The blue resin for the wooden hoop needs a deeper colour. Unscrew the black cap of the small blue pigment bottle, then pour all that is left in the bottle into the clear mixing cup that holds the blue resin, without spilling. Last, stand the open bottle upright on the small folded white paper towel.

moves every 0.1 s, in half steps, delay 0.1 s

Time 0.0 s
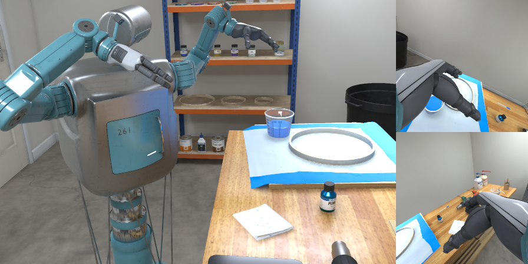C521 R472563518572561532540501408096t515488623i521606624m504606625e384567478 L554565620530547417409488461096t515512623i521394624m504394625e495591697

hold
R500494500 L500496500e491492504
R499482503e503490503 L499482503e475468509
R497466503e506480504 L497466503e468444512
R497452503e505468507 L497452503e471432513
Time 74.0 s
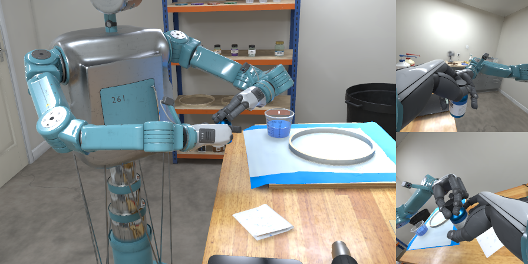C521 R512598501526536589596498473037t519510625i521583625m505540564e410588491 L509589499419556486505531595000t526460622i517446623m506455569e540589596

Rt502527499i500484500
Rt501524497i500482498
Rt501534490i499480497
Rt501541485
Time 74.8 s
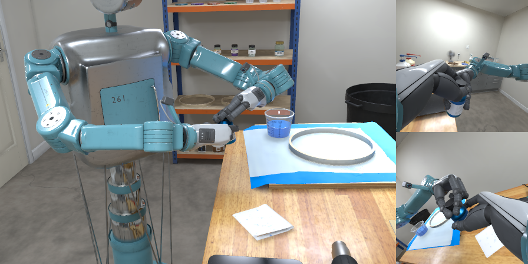C521 R512598500526536589596498473011t517533627i524577628m506541564e410588491 L509589499419557486505531595000t525460622i517447623m506454569e540589597

hold
Rt500517494i495487498m500503510
Rt504537483i493488497m501503508
Rt507553467i495466489m501503504
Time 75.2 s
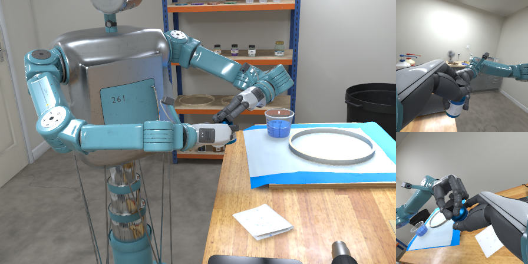C521 R512598500526536589596498472011t515533627i524578629m506540565e410588491 L509589499419557486505531595000t525460622i517447622m506454568e540589597

Rt509558461i498457485m500501499
Rt508556463i499454484m500500498
Rm499500497
Rt507556462m499500498
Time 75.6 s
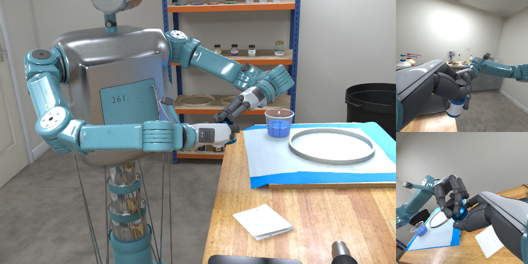C521 R512598501527536589596497472011t517536626i520579627m507544566e409588491 L510589499419556485504531595000t525460622i517447622m506454568e540589597

Rm499501498 L496500502500502500500
hold
Rt503541480i499474494m499494500
Rt499503497i500501499m499495501
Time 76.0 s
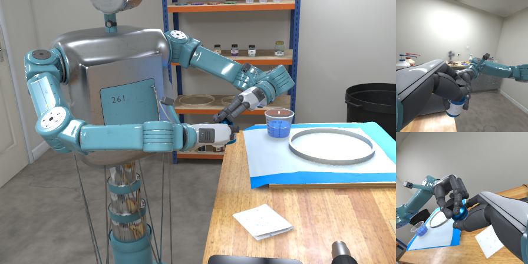C521 R512598501526536589596497473012t517535626i521578627m506547563e410588491 L509589499418556486505530595000t525460622i517447622m506454568e540589596

Rt499475498
Rt499476497i499500499m500499499
Rt500477497
Rt499485498 L502500499
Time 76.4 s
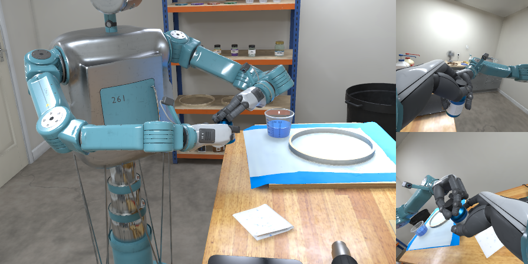C521 R512598500526536589596498473020t516525625i521579626m506542564e410588491 L509589499418556486505531595000t525460622i517447622m506454568e540589596

Rt498497501i500500499m500499500
Rt498503502
hold
Rt500504501
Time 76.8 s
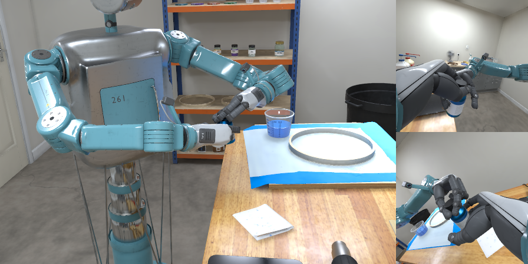C521 R512598500526536589596498473037t515508624i521579625m506542564e410588491 L509589499418556486505530595000t525460622i517447622m506454568e540589596

Rm499499500
Ri500500499m499498500
Rt500501500m499498500
R500500500499500498500m500498500
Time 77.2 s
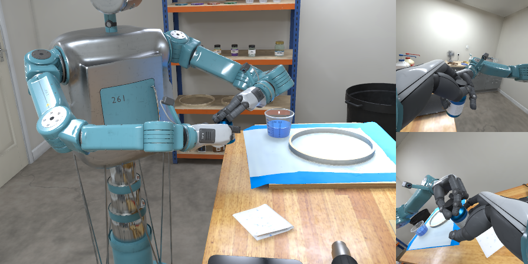C521 R512598500526536589596498473033t515512625i521579625m505541564e410588491 L509589499418556486505530595000t525460622i517447622m506454568e540589596

R504500500497500493500m500498500
R510500502495502485500i500500499m500498500
R512500501495502485500m499498500
R510500502496500486500m499498500
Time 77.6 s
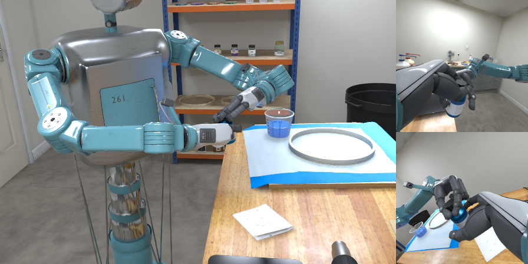C521 R513598500529537589596492472031t515512625i521579624m505538564e410590492 L509589499418556486505530595000t525460622i517447622m506454568e540589596

Rm499498500
Rm499498500
hold
Rm500499500
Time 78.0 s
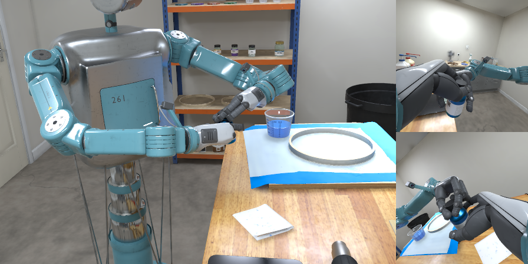C521 R514598500531536588595486472030t515512625i521579623m504536564e411591493 L509589499418556486505530595000t525460622i517447622m506454568e540589596

Rt501510499i500492502m500498500
Ri501487502
Ri501487502m499498500
Ri501485500m499498500
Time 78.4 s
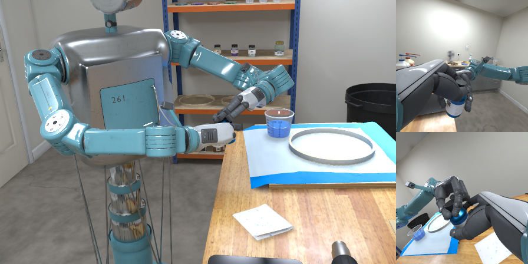C521 R515598500531536588595486472020t515519625i521573625m504534564e411591493 L509589499418556486505530595000t525460622i517447622m506454568e540589596

Rt500503500i499484498m499498500
Rt500504500i499484498m499498500
Ri499482497m499498500
Ri499480494
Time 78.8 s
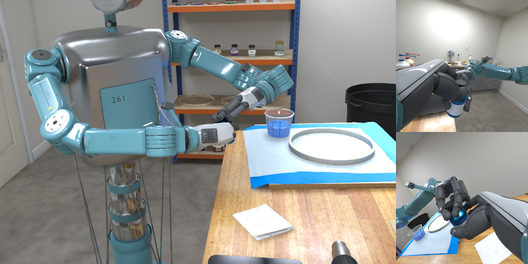C521 R515598501531536588595486472013t516519625i522564627m502532563e411591493 L509589499418556486505530595000t526460622i517447622m506454568e540589596

Rt501506499i498481494
Rt501508499
R498500501499500498500
hold
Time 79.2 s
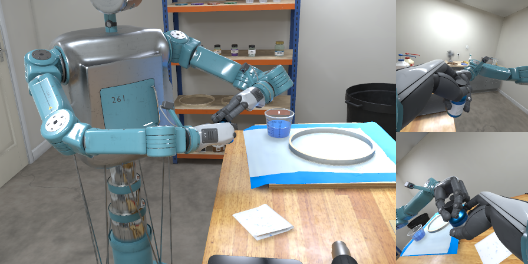C521 R515598501531536588595486472013t516517625i522560627m502530563e412591493 L508589499418556486505530595000t526460622i517447622m506454568e540589596

hold
Rt500524495i497478491m505513511
Rt503543484i501461477m505512509
Rt506557472i507450461m504509507
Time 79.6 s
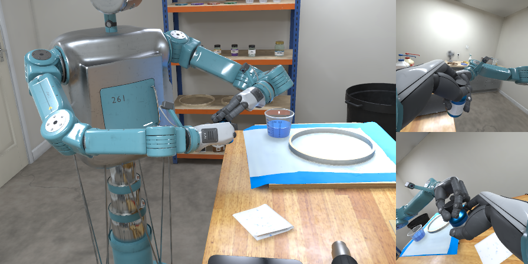C521 R515597501531536588595486472014t516517625i520560627m503532564e412591493 L508589499418556486505530595000t526460622i517447622m506454568e540589596

Rt507555472i512449461m501504503
Rt506553473m500503502
Rt506552474m500502501
R499502498501502502500m500501501
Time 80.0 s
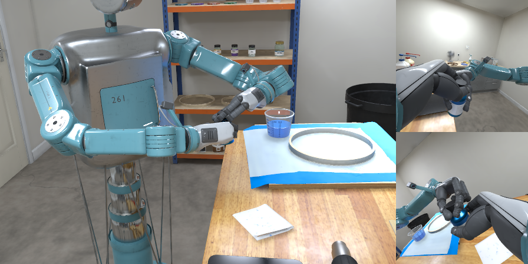C521 R515597501531536588595485473016t515522624i517561626m507544563e411591493 L509589499418556486505530595000t526460622i517447622m506454569e540589596

R497500499502508504500t505550475i511447460m500500501 L500494500501492502500
R495496498503516507500 L500492500501482506500
R493494499505526511500 L501490502501474508500e516500541
R494492501506532513500 L501488502502468510500
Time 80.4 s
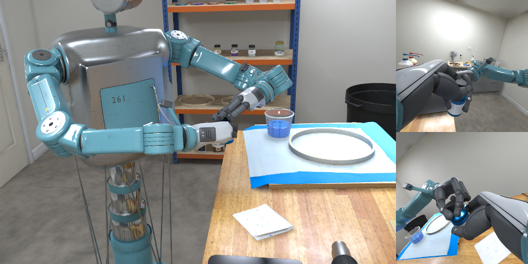C521 R514597501535536586594487467017t514522624i517561626m506547562e408592492 L509588499418554482498530595000t525460622i518447622m506454569e541590599

R492490501504536514500 L503486501504466514500
R491492500504536514500i510449462e448450466 L503486501504464514500
R491490500503534512500e457428467 L503488501505466511500
R494492501502532510500e468416473 L503488501504468509500
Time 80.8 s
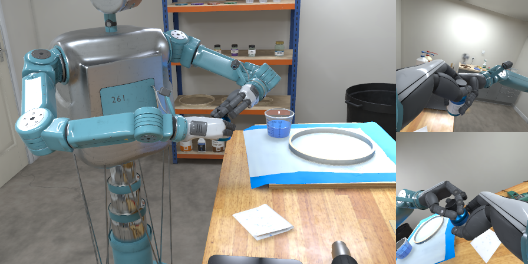C521 R514595501550538578585497447017t514522624i517560625m506547562e397586486 L508586498419547465475526593000t525460622i518447622m506452570e545589607

R493494499501530508500e478422481 L503490501505470507500
R492496501501526506500 L503494501505474507500
R494498501501526506500t504551475m500498501 L501496502504474505500
R496500500498530505500 L501498502504472500500e501502508
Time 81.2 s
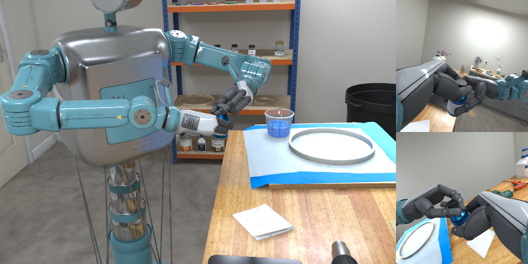C521 R513593501563541566572502431017t516522624i517561625m506547562e393572482 L508584498424543450455520587000t526460622i518447622m506453569e548583613

R497500499496534502500 L502498499504468498500
R499498498496538500500 L502498499505462498500
R499500498496540500500 L502498499506460499500
R497498499496538500500t503550475i510448461 L502498499504462498500
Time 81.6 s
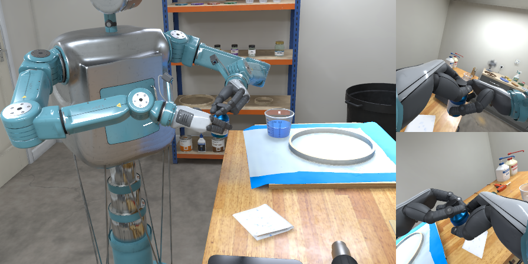C521 R513593500575543549554502416017t515522624i517561625m506547562e392582484 L509584498437544436436518575000t526460622i518447622m506454569e546588613

R497498499496534500500e523524512 L502498499504466498500
R499500498496526500500 L502498499504474498500
R499500498498516501500 L503500501504484498500
hold
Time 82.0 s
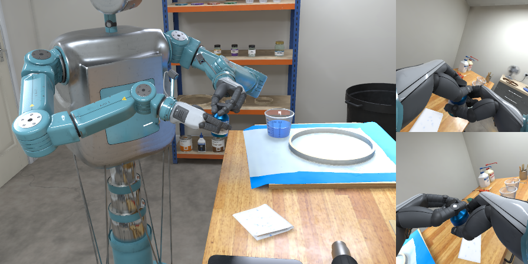C521 R513593499585544528532499405017t515522624i517560625m506547562e397589486 L509583497454546424420516558000t526460622i518447622m506454569e543594608

Rt502550475
hold
hold
Lt496475488i503522489m500500504
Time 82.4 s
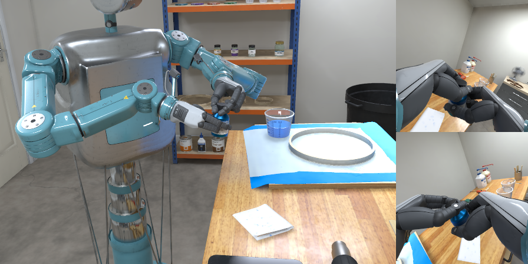C521 R513593499586544526529499404017t515522624i517560625m506547562e398589487 L510583497457546423418516555000t526460622i518447622m506454569e542595607

Lt499494498i501506498m500500502
Lt500501500i500499500m500499501
Lt499501500
Rt502551475i509448461 L501500502500500500500t499501499i500499499
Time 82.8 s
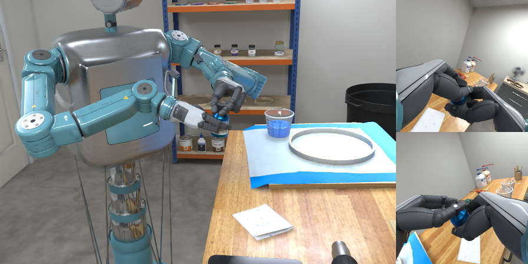C521 R513593499586544526529499404017t514522624i517560625m506547562e398589487 L510583497457547423418516555000t527462622i518445623m506453569e542594607

Lt499501500i500499500
L500500500t496508501i499492501m500501502
Lt491518502i498481502
Lt487521501i497479502m500503505
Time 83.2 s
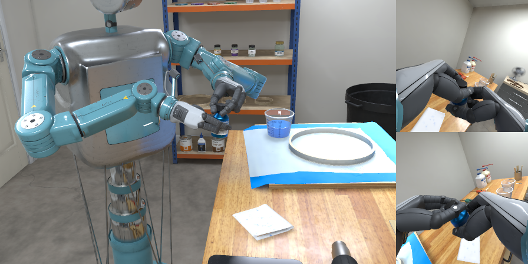C521 R513593499586544526529499404017t512522624i517560625m506547561e397589487 L510583497457546423418516555003t527465622i518442623m506453569e542595607

Lt491513501i498488501m500503505
Lt496504500m500503505
Lm500502504
Lm500501504
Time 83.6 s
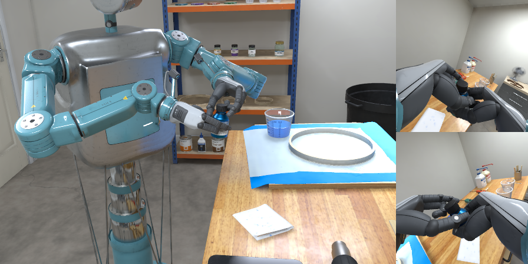C521 R513593499586544526529499404017t512522624i517560625m506547561e397589487 L510583497457546423418516555028t515483624i515424625m506457573e542594607

hold
L498502501
hold
L498502501
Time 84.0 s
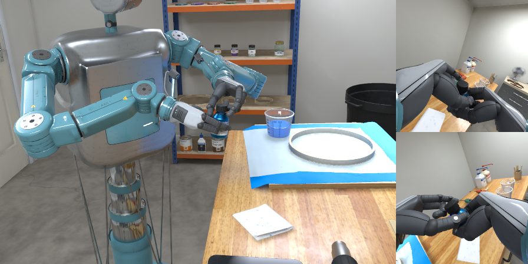C521 R512593499586544526529500404017t512522624i517560625m506547561e397589487 L510583498457547423418516555026t516482624i515425625m506458575e542594608

L499502503e504494505
L502502504m500499502
L502500504
L500502504m500498500
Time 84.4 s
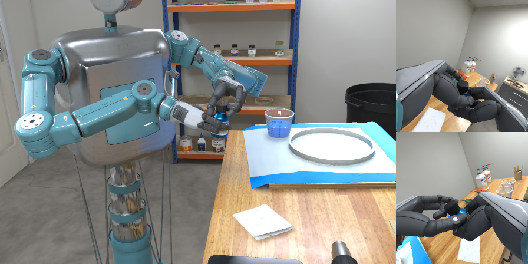C521 R513593499586544526529499404017t511522624i517560625m506547561e397589487 L511583498457546423418516555026t516482624i515424625m506458576e543593608

L501500506
L502500505m499499498
Lm500500498
hold
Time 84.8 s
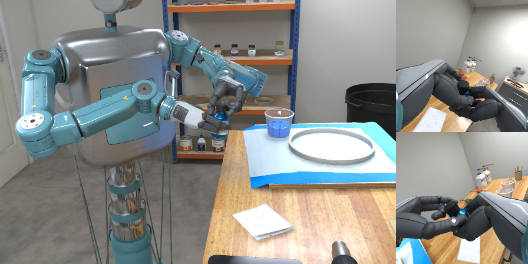C521 R513593499586544526530499404017t510522623i518560625m506546561e397589487 L511583499457546423418516555027t516482624i515424625m506456576e543593610

hold
R500500500500496500500 L503498501500504500500
R500500500503488501500 L503494503501510502500
R502502499503476503500 L506488504504518505500
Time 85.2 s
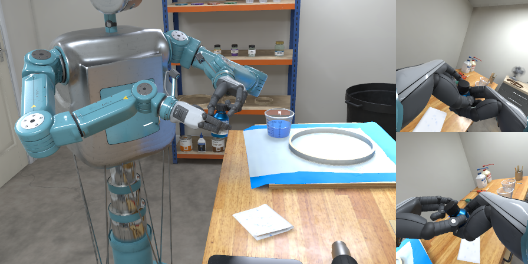C521 R513593499586544527531499405017t510522623i518560625m506546561e397589487 L511583499456547423419516556027t516482624i515425625m506456575e544593610

R502500499505466502500 L509484505505526507500
R501500497507462501500 L512484503505532507500
R502500499507460501500e484444483 L512486503506532508500
R502500499507464501500 L509490500507528506500
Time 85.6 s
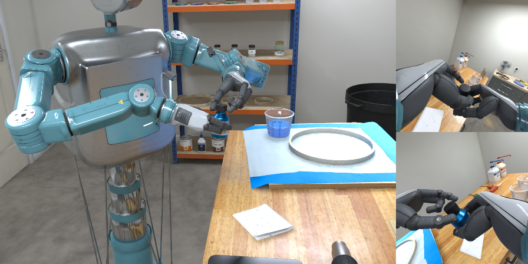C521 R513593500577544547551503414017t510522623i518560625m506546561e393584484 L512581501441547434429511570027t516482624i515425625m506456575e547586614

R501498497507468501500 L505496498507524506500
R500500496505470502500e508458494 L504500494507524506500
R502496495505472502500e512498501 L504500494506524504500
R504498500505470502500 L502500495505524502500
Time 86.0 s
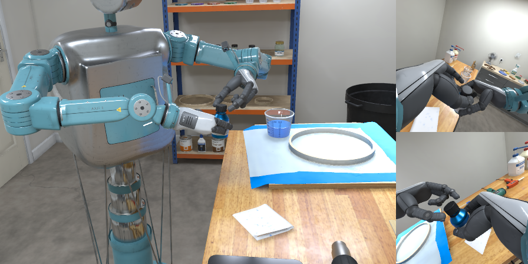C521 R513593500562542566570507429017t510522623i518560625m506546561e393572482 L513579501428547449444504583027t516482624i515425625m506456575e549580614

R503500503505466502500 L502498495505526502500
R502500504506462499500t507551475 L500500496504532500500
R501500502506460499500 L501500493501536497500
R503500501506460499500 L501500493498538496500
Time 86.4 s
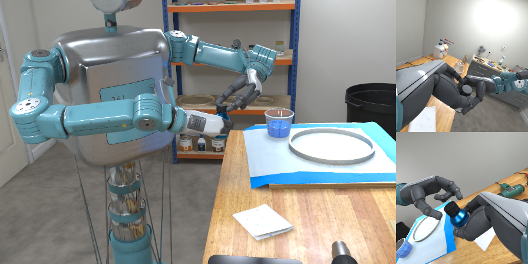C521 R513593500544540580585511448017t510522623i518560625m506546561e399580484 L514579500419548466461500592027t516482624i515425625m506456575e548580608

R503498501504468500500 L500498496497532497500
R501498502503478501500 L499498498497522499500e491492471
R498500501502488499500 L499500498500512500500
hold
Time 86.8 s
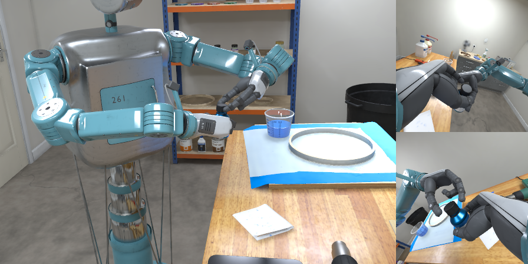C521 R512593501524536590594513469017t510522623i518560625m506546561e410582489 L513579500414548484483502599027t516482624i515425625m506456575e545580600

hold
hold
Rt508551475 L496500502
L493500499t500496500i500504500
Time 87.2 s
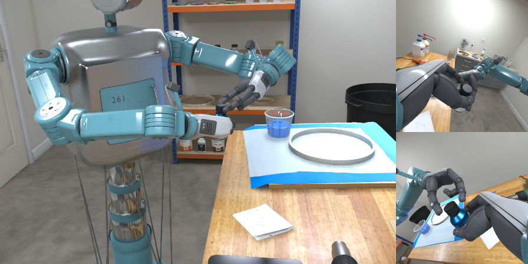C521 R512593501523536591595512471017t510522623i518560625m506546561e411582489 L513579500414548486485502599027t516482624i515425625m506456575e544580599

L492502497
L493500499i500504500
Lt499497500i500504500
L500500500t499497500i500504500
